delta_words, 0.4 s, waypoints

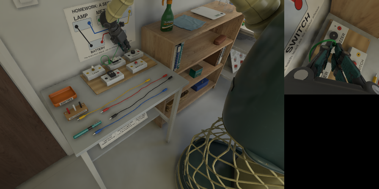R -102 542 943, 31 89 34, 76 -1 -65, 11. Base. Camera 647, 0 72 70, 100 0 0

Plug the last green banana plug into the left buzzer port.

R right 1 down 23 away 1 tipaway 0 close 11 B500500500
